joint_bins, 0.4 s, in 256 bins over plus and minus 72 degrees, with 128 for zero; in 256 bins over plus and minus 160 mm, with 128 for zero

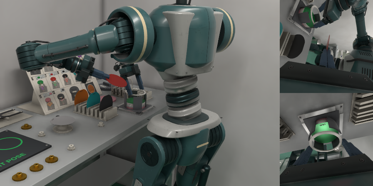R joints 70 24 -85 89 88 -103 -134, 389 -103 94, -37 -14 -92, 35 -94 0, 98. L joints 67 50 -85 96 -35 72 -22, 359 88 190, -49 -80 -36, -42 -15 89, 0. Torso joints 485. Base. Camera -782 848 533, 74 -61 -29, -63 -77 4

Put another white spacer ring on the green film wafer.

123 127 125 123 123 133 125 218 128 128 128 128 128 128 128 0 128 128 128 128
